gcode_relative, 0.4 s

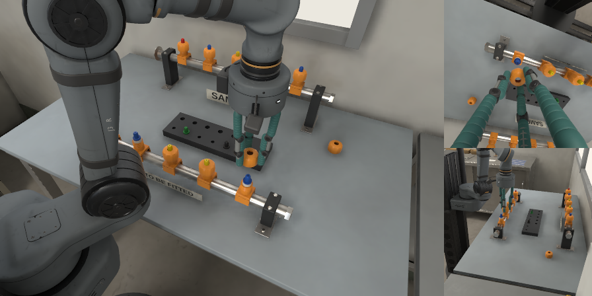R 393 -260 166, 0 1 -100, -86 51 0, 36. Base. Camera -3 -379 600, 64 30 -71, 43 -90 1

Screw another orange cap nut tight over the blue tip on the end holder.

G91 G1 X-10.8 Y-3.4 Z-1.1 A0.0 B0.0 C8.1 S33.1
